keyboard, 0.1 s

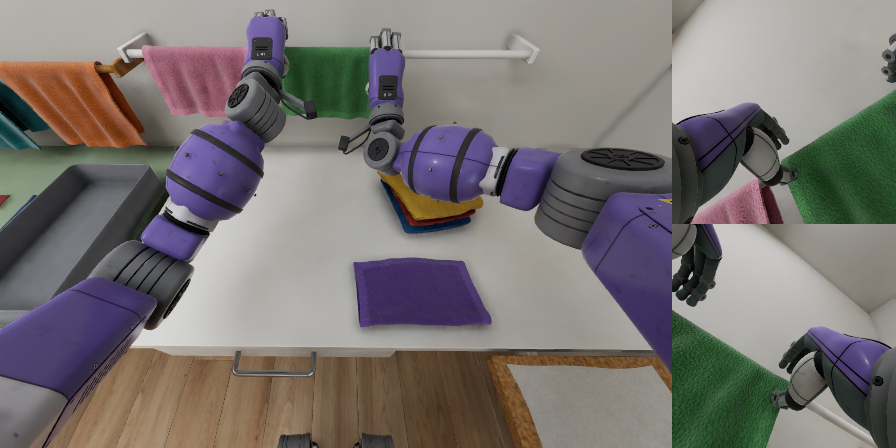R 81 190 588, 0 7 100, 0 -100 7, 37, tips 15 21 124, 21 73 126, 4 73 126, -13 74 122. L -109 174 588, -1 41 91, 0 91 -41, 38, tips 15 -20 124, 21 -73 126, 4 -73 126, -13 -74 122. Base. Head 0 52. Camera 1288, 0 78 62, 100 0 0

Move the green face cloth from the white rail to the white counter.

R> w2 L> f1 w2
